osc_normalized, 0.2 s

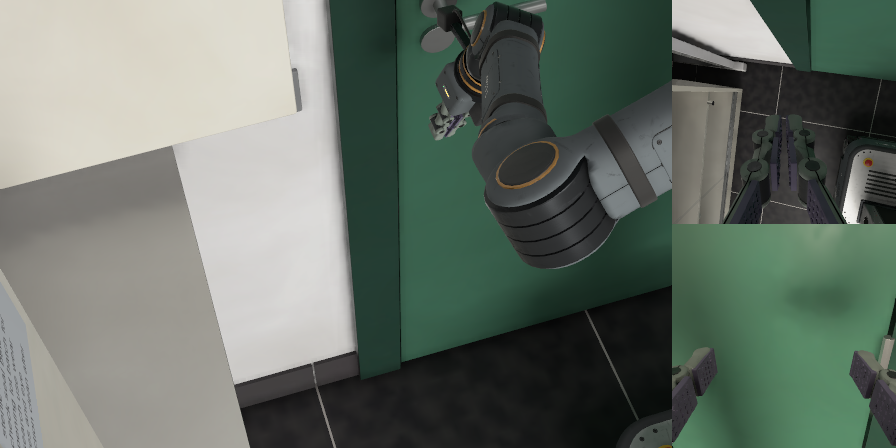R 386 -226 1025, 96 28 -7, 27 -96 -11, 106. L 405 457 996, 30 19 -94, 16 -98 -15, 3. Camera -445 781 2120, 55 -11 -83, -27 -96 -5

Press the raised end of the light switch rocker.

[0.000, 0.000, 0.000, 0.000, 0.000, 0.000, -1.00, 0.073, 0.108, -0.054, 0.070, -0.178, 0.063, 0.99]
